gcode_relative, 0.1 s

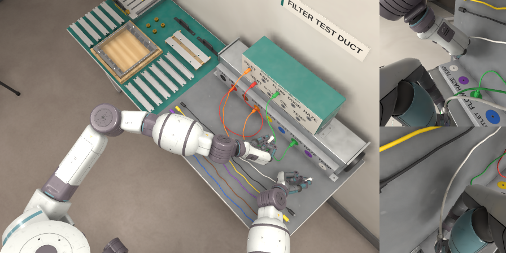R 1014 -321 66, 80 -50 -33, 26 79 -56, 0, tips 20 43 153, 24 72 155, 9 56 78. L 988 -124 205, 86 19 -47, -11 98 19, 0, tips 20 -43 153, 24 -71 155, 9 -55 78. Base. Camera 546 -370 1479, 18 37 -91, 75 -65 -12

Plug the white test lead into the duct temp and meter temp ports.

T1 G91 G1 X8.9 Y0.0 Z-2.0 A-1.3 B1.2 C2.9 S0.0
T2 G91 G1 X20.7 Y-3.0 Z1.1 A0.0 B0.1 C-1.3 S0.0
